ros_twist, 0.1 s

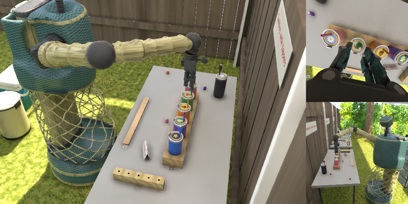R 807 -36 246, 1 0 -100, 7 -100 0, 36. Base. Camera 1065 -1313 1147, -27 73 -63, 94 34 -1

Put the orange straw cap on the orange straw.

twist: {linear: {x: -0.069, y: 0.114, z: 0.071}, angular: {x: 0.00, y: 0.00, z: 0.00}}
gripper: {position: 0.036}
cmd_vel: {linear: {x: 0.000, y: 0.000}, angular: {z: 0.00}}
